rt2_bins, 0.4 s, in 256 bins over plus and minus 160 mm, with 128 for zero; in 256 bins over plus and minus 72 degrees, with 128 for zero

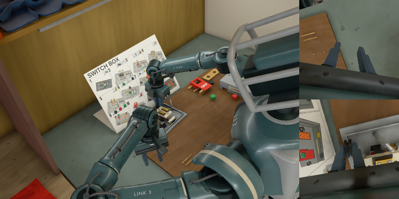R 616 -91 38, 0 0 -100, -100 -8 0, 16. L 340 199 143, 0 0 -100, 46 89 0, 39. Base. Camera -182 577 957, 61 -47 -64, -68 -72 -12

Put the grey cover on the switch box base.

0 128 128 128 128 128 129 158 128 128 128 128 128 128 165 128 128 128
